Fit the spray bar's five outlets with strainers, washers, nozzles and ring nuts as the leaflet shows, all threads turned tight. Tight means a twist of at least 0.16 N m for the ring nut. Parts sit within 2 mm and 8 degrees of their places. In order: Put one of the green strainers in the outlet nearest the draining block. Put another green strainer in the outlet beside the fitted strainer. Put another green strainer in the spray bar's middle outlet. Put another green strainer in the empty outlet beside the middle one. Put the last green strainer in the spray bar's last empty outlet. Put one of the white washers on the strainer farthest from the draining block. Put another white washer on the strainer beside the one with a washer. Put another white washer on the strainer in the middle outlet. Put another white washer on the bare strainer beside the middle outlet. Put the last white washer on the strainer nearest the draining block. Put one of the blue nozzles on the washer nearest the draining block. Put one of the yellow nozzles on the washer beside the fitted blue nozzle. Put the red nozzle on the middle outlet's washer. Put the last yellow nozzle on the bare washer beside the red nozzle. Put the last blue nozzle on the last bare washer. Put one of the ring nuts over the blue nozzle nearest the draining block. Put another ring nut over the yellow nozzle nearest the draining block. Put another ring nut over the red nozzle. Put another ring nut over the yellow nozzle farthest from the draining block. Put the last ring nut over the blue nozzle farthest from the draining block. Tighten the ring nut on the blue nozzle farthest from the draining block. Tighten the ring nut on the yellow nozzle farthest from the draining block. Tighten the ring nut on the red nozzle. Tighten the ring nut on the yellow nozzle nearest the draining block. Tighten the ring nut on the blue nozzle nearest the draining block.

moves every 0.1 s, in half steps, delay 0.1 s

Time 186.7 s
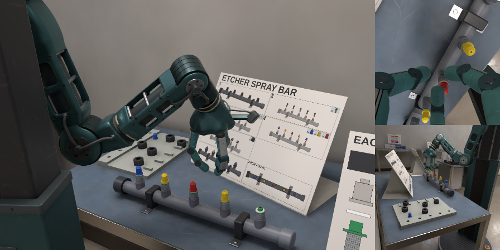C522 R509607447500600500441500419022t500481652i517510653m484509652e441582432

R455504619500472502500
R455508619502472502500
R455510619502472500500m499500500
R454512617502472500500
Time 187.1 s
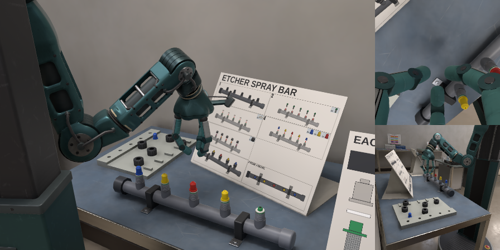C522 R498608472500600499459499409022t500481652i517510653m484509652e437582438

R455514619502474502500
R457516618502476502500
R457518618502478500500
R457518618502480500500
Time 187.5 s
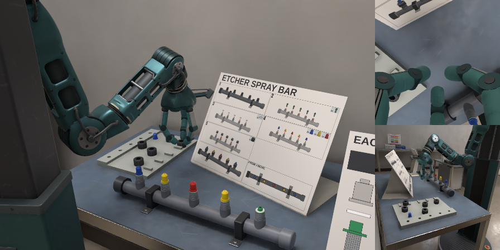C522 R488611497500600499477499403022t500481652i517510653m483510652e437582444

R455520619502482502500
R457520618502484502500
R457522620502486500500
R457522618502488500500
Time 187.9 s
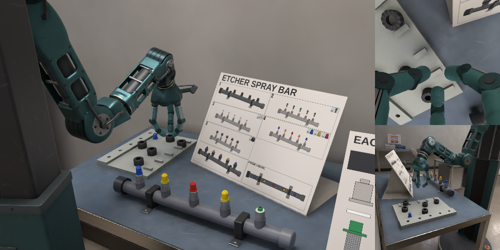C522 R478615522500600499490499401022t500481652i517510653m483510652e439580454

R457524618502490500500
R456526616504492499500
R460524605504494499500
R465522592502496502500
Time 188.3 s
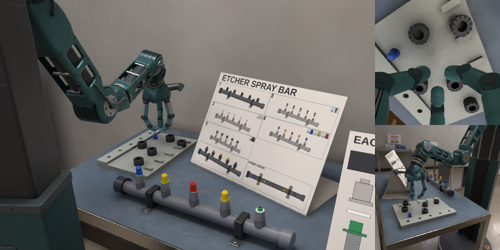C522 R468621547500600499497499400022t500481652i517510653m483510652e440574469

R475520573
R484516555502498500500
R491516533
R497514515
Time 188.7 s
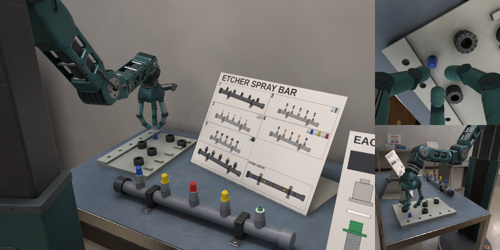C522 R463625561500600499499499400022t500481652i517510653m483510652e440567482

hold
R500502500
hold
hold
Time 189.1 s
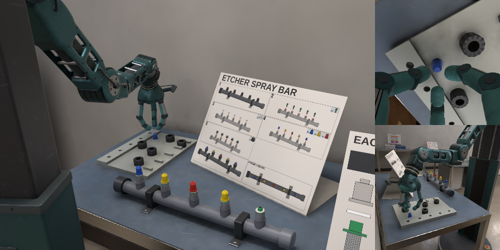C522 R463626562500600500499500400022t500481652i517510653m483510652e440565483

R500516500
R502530500
R502532500
R502526502
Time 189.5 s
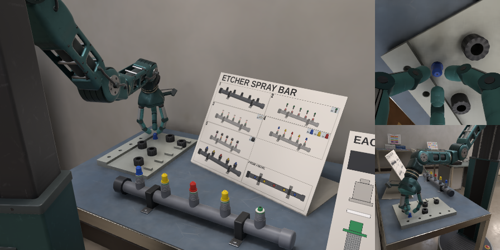C522 R463631562500600499499499400022t500481652i517510653m483510652e440565483

R500518500
R498510500
R498506500
hold
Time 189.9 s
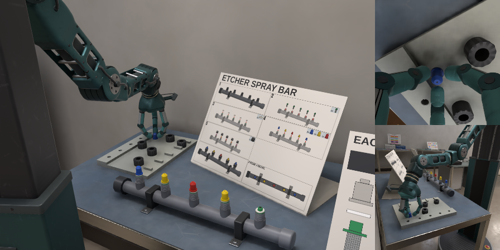C522 R463634562500600499499499400022t500481652i517510653m483510652e440565484

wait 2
Rt500505500i495497500m504498500
hold
Rt500505500i495497500m504498500
Rt500505500i495497500m504497500
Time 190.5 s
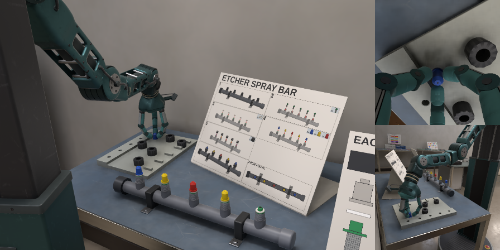C522 R463634563500600500499500400016t500484652i514508653m485509652e440565484

Rt500505500i497498500m504497500
Rt500502498i496498497m503498498
Rt500505496i492495494m507496495
Rt500508495i488493492m511494493
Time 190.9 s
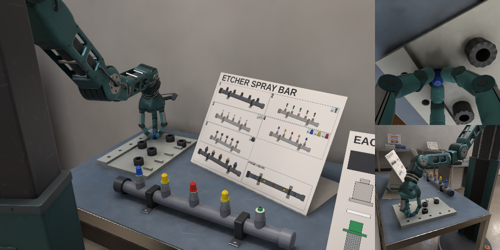C522 R463634563500600500499500400011t500487653i512507654m487508653e440565484

hold
Ri489494494
hold
hold
R500488500
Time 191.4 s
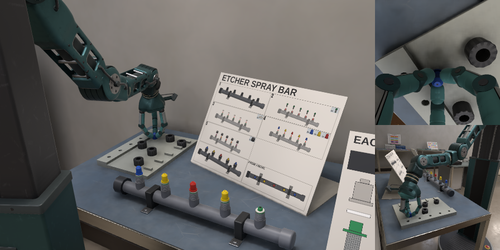C522 R463634562500600500499500400010t500487652i511506652m488507652e440565484

R503474495500502500500
R511466475500504500500
R519466449500508500500
R528466424500512500500
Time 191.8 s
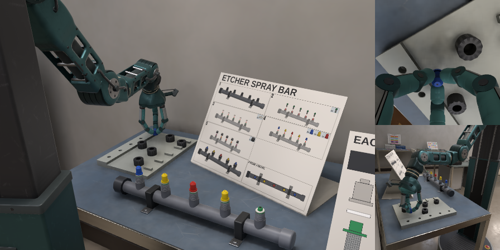C522 R464630561500600500498500400010t500487652i511506652m488507652e440567481

R537466408500516500500
R542468394498518500500
R547470387498522500500
R550474384498526500500
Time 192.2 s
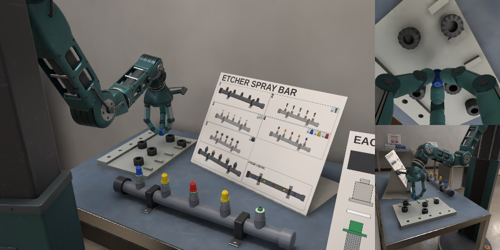C522 R472621539500600501485501401010t500487652i511506652m488507652e439575466

R552478382498528500500
R554480382498530500500
R556482383498532500500
R556484385496534501500
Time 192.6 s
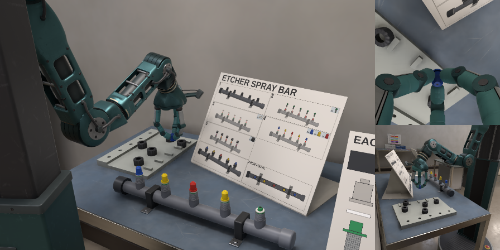C522 R484616514500600501464501407010t500487652i511506652m488507652e437581452

R558486385496536501500
R558488385498536498500
R558490383498538498500
R558490383498540500500
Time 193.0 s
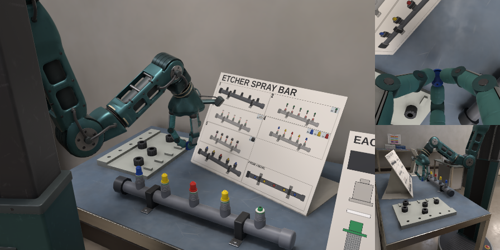C522 R496613489500600501441501419010t500487652i511506652m488507652e435582443

R558490383498540500500
R560490384498540498500
R560490384498540498500
R560490384498540500500
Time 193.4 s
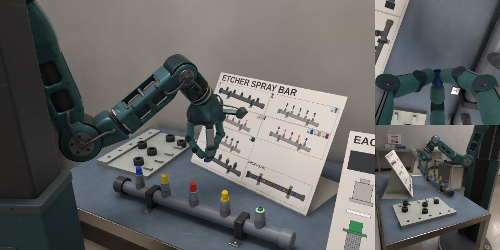C522 R509611465500600501420501440010t500487652i511506652m488507652e437582438

R560490384498538500500
R560490384498536498500
R556492385498534498500
R552494394498530500500
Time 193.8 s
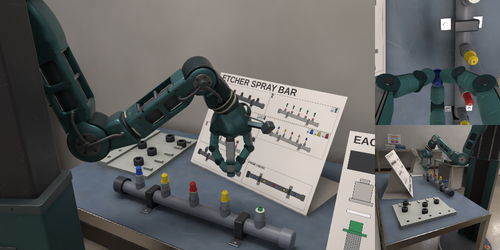C522 R521609440500600501407500465010t500487652i511506652m488507652e445581434

R548496410498526500500
R537498428498520498500
R527500445498514498500
R515504468
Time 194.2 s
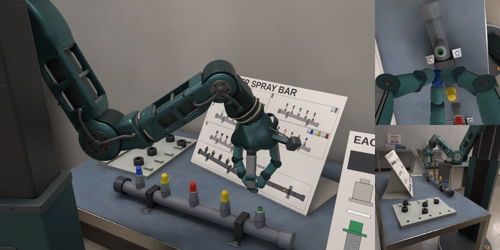C522 R531608422500600501402500481010t500487652i511506652m488507652e454578428

R509508486498504500500
R503508495
hold
Ri490494495m511493494
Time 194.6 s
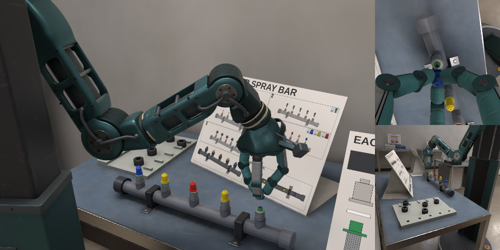C522 R532610419499600500401499484010t500487652i511506652m488507652e456577427

hold
R500502500
R500512500
R500522500
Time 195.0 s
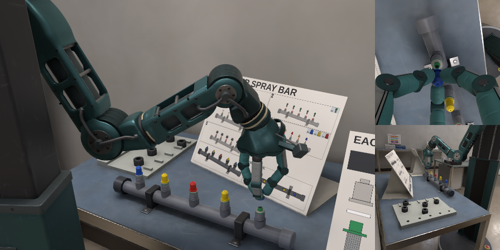C522 R532610419500600500401499484010t500487652i511506652m488507652e455577427

R500524500
R502520500
R500516500
R500512500
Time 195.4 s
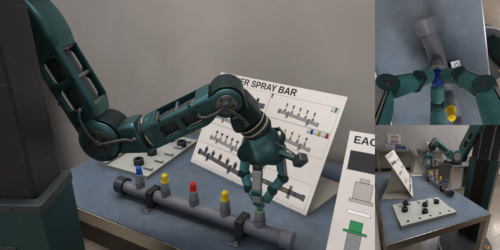C522 R533615419499600500401499484010t500487652i511506652m488507652e454577427

R500510500
R500510500
hold
hold
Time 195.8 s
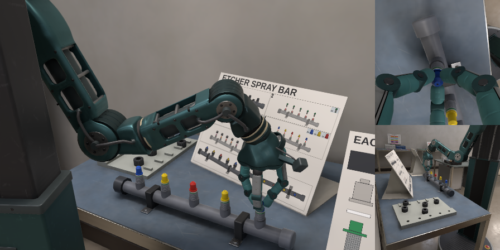C522 R533617419499600500401499484010t500487652i511506652m488507652e453578427

hold
R500500500500502500500t500504498i495497497m505496497
R500500500500504500500t500501500i499500500m501500500
R500500500500504500500t500499500i501500500m499500500
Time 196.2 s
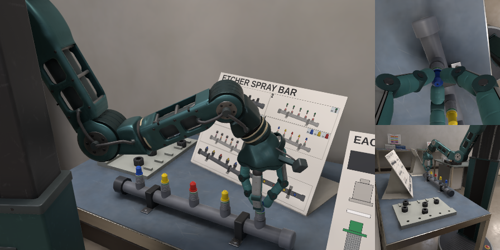C522 R533617418499600500401499485010t500487652i511507652m487507652e453578427

R500498500500504500500t500498500i501501500m499501500
R500488500t500498500i502501500m498501500
R497474503t500497500i502501500m498501500
R489460517500496500500t500492500i508505500m493504500
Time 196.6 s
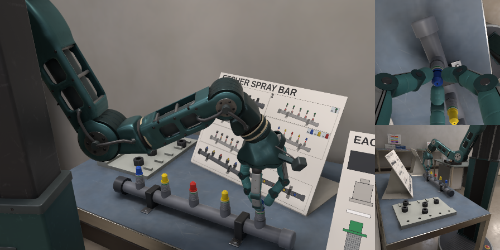C522 R533615418499600500401499487015t500484652i513508653m485508652e454578428

R478456538500490500500t500490500i509505500m492504500
R459466564500484500500
R446478588500478500500
R437490604500472500500
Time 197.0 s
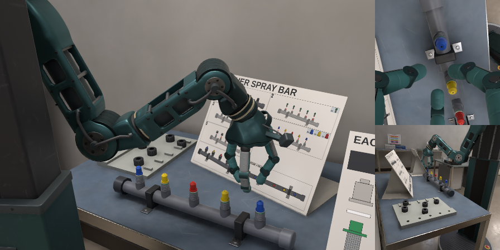C522 R526607429500600499402500479034t500475652i522512653m478513652e451579430

R433498611500466502500
R429504614502464502500
R431508614502462502500
R431512614502460502500
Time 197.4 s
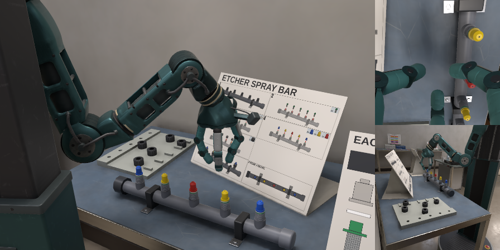C522 R511607452500600499411500455035t500474652i522513653m477513652e440582436

R431514614502458502500
R431514614502456502500
R431516614502456502500
R431518614502456500500
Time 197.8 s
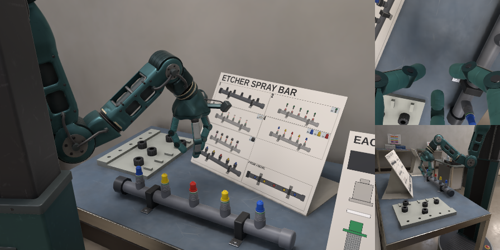C522 R496610476500600499429500429035t500474652i522513653m477513652e432583438

R429520614500456500500
R431520614502456502500
R431520616502458502500
R431522616502460502500
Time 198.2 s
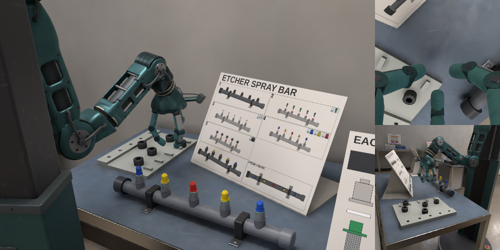C522 R481614500500600499455499410035t500474652i522513653m477513652e430583442

R431524616502464502500
R433524613502466502500
R433524611502468502500
R437524604502472502500
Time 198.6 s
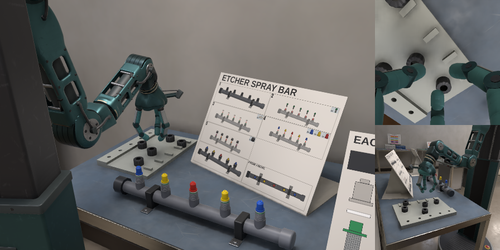C522 R466619524500600499481499402035t500474652i522513653m477513652e432581451

R447524592502478502500
R459520573502482502500
R469516554502488500500
R483516533502494500500
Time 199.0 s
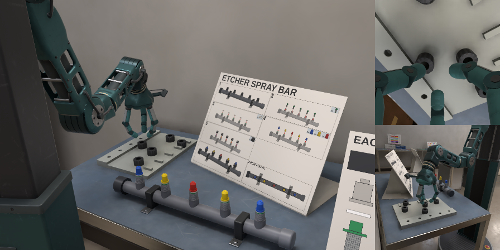C522 R455624542500600499497499400035t500474652i522513653m477513652e433578463

R491514514
R497508505502498502500
hold
hold
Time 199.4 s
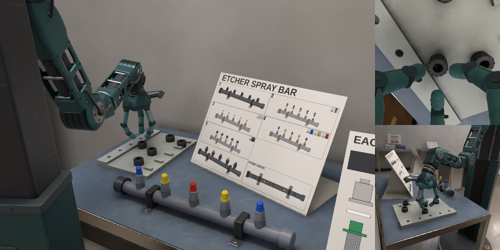C522 R453626545500600500499500400035t500474652i522513653m477513652e432577466

hold
R502516500
R502532500
R502534500
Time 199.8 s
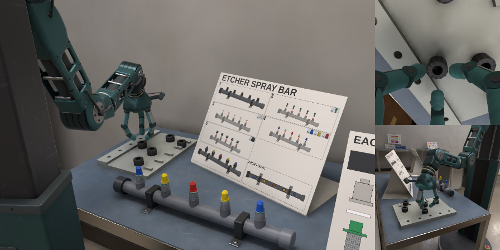C522 R453629545499600500499500400035t500474652i522513653m477513652e432577465

R500528500
R500520500
R500512500
hold
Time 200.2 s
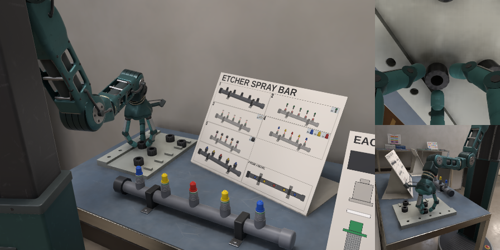C522 R453634545499600500499500400035t500474652i522513653m477513652e432577465

hold
R500500500
hold
Rt500502500i497498500m502499500
Rt500505500i495497500m504498500
Ri495497500m504498500
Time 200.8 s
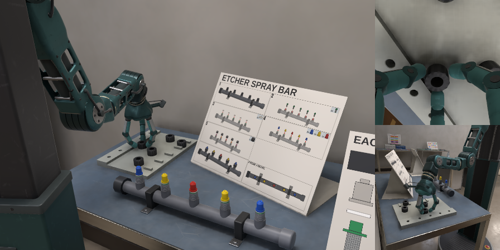C522 R453634545499600500499500400033t500475652i521512653m478513652e432577465

Rt500505500i495497500m504498500
Rt500502499i496497498m504498499
Rt500507496i489494494m510494495
Rt500512494i484491490m516491491
Rt500513494i483490491m516490491
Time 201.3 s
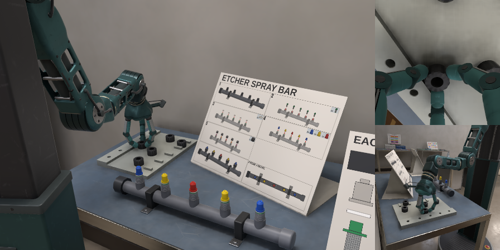C522 R453634545499600500499500400027t500478652i518510653m481511653e432577465

hold
Ri484491492
hold
hold
R500486500
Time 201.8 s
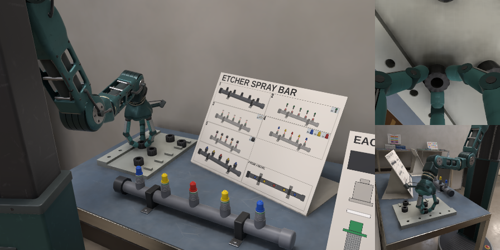C522 R453634545499600500499500400026t500479652i518510652m481511652e432577465

R501474496
R502466473500496500500
R506464443500490500500
R508462414500486500500
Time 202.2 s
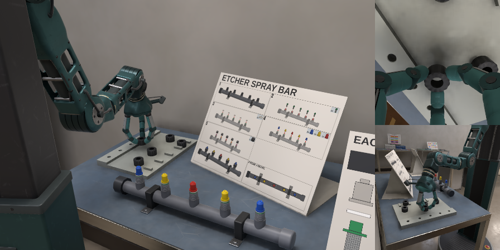C522 R453630543499600500500500400026t500479652i518510652m481511652e432578463

R510462395500484500500
R511460383498482500500
R513460374498484500500
R514462370498486500500
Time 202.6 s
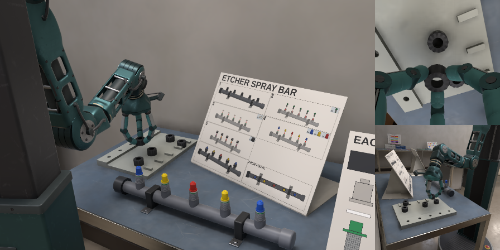C522 R455621522500600501511501401026t500479652i518510652m481511652e429582448

R512464368498488500500
R512466368
R512468370
R512472380496502501500
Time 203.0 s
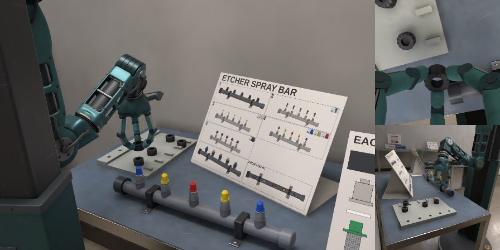C522 R458613494500600502519502402026t500479652i518510652m481511652e421584432

R512478395496506501500
R508486416496508501500
R506492435496508501500
R505502460498506500500
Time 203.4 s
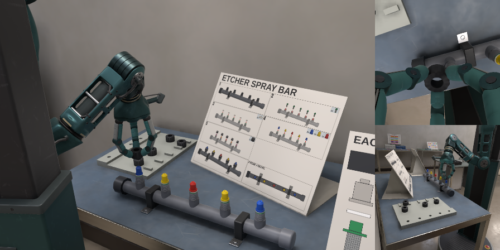C522 R461608471500600501516501401026t500479652i518510652m481511652e412583429

R504510481498504500500
hold
R500504498
hold
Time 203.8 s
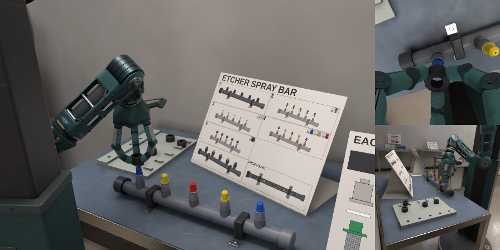C522 R461609466499600500513500401026t500479652i518510652m481511652e410583429

R500500500
R500502500
R502512500
R502526500
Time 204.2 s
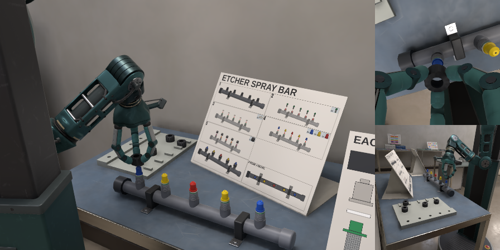C522 R461609465500600500513500401026t500479652i518510652m481511652e409583429

R502532500
R500532500
R500526500
R500518500
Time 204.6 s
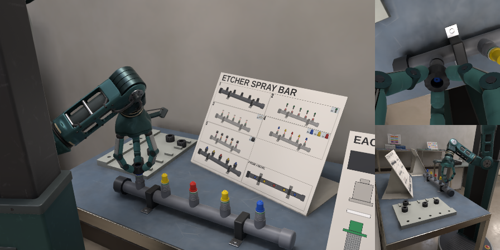C522 R462616465499600500513500401026t500479652i518510652m481511652e407583428

R500512500
R500510500
R500508500t500512495i485490492m515490492
R500506500500506500500i485490492m515490492
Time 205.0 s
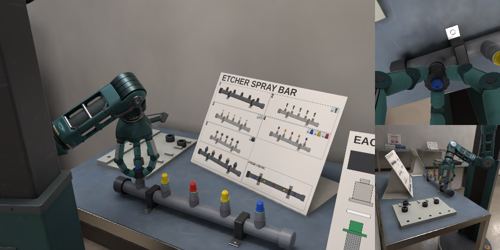C522 R462618465499600500513500401026t500479652i518510652m481511652e405582428

R500502500500528498500i485490492m515490492
R500502500500554498500i485490492m515490492
R500502500500566500500i485490492m515490492
R500502500500570500500i485490492m515490492
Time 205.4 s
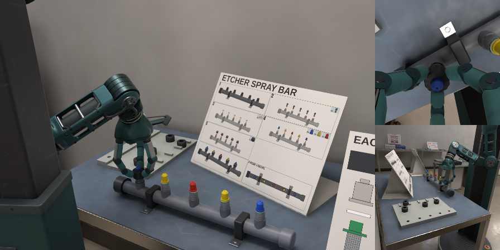C522 R462619465500600500492500400026t500479652i517510652m481511652e402581426

R500502500500570500500i485490492m515490492
R500502500500564498500i485490492m515490492
R500502500500540498500i485490492m515490492
Ri485490492m515490492
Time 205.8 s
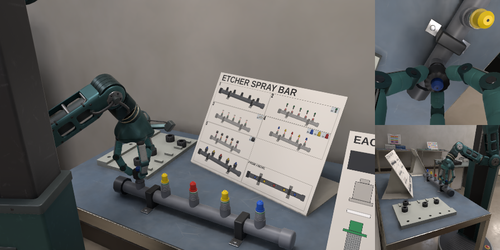C522 R462619465500600500443500418026t500479652i518510652m481511652e397579419

Ri485490492m515490492
Ri485490492m515489492
R500502500500500500500t500509496i488492494m511492494
R500502500500502500500t500503499i496497498m504497498
R500502500500504500500t500499500i501500500m499500500
